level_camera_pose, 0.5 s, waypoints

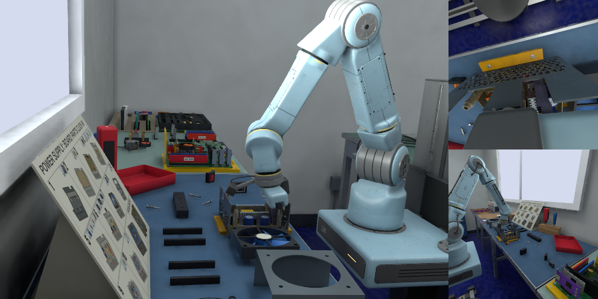R 141 384 1015, 19 98 2, 16 -1 -99, 15. Base. Camera 411, 1 21 98, 100 -6 0
R535596504519598502516499401015 B500500500

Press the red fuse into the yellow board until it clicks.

R535592504519598502516499401014
